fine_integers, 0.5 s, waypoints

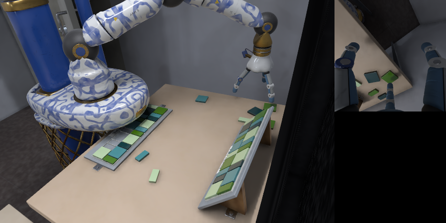R 540 375 45, -3 5 -100, 91 40 -1, 142, tips 0 -82 147, 71 41 146, -71 41 147. Base. Camera 722 -474 523, -50 67 -55, 84 53 -12
53954,37519,4526,-16867,-25902,-345,14210,0,-8198,14672,7102,4078,14610,-7139,4071,14691,0,0,0

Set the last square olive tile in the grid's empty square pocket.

54174,37339,4949,-17016,-25808,-347,11442,0,-6576,14642,5413,3144,14666,-5504,3166,14683,13,2,0
